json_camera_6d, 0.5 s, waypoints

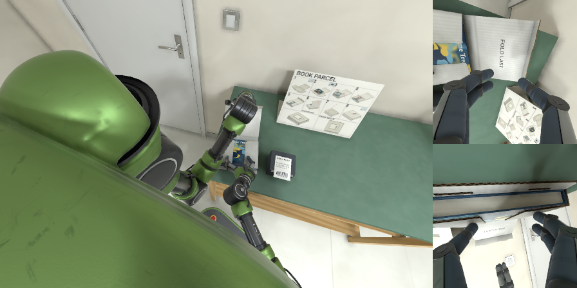R 111 77 832, -14 -50 85, -99 6 -13, 94, tips 0 -56 146, 12 55 146, -12 55 147. L 139 -159 783, 17 12 98, 14 -99 9, 41, tips 0 31 145, 12 -27 147, -12 -27 147. Base. Camera 809, 0 -49 -87
{"right": {"position": [0.111, 0.077, 0.832], "rotation": [-0.012, 0.862, 0.507, -0.990, 0.062, -0.128], "gripper": 0.094, "thumb": [0.000, -0.056, 0.146], "index": [0.012, 0.055, 0.146], "middle": [-0.012, 0.055, 0.147]}, "left": {"position": [0.139, -0.159, 0.783], "rotation": [-0.976, -0.118, 0.182, 0.137, -0.986, 0.093], "gripper": 0.041, "thumb": [0.000, 0.031, 0.145], "index": [0.012, -0.027, 0.147], "middle": [-0.012, -0.027, 0.147]}, "base": [0.000, 0.000, 0.000]}

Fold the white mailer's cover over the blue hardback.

{"right": {"position": [0.113, 0.086, 0.844], "rotation": [-0.023, 0.878, 0.478, -0.990, 0.048, -0.136], "gripper": 0.093, "thumb": [0.000, -0.055, 0.146], "index": [0.012, 0.055, 0.147], "middle": [-0.012, 0.055, 0.147]}, "left": {"position": [0.151, -0.203, 0.858], "rotation": [-0.986, -0.097, 0.132, 0.148, -0.875, 0.461], "gripper": 0.061, "thumb": [0.000, 0.040, 0.146], "index": [0.012, -0.039, 0.147], "middle": [-0.012, -0.039, 0.147]}, "base": [0.000, 0.000, 0.000]}
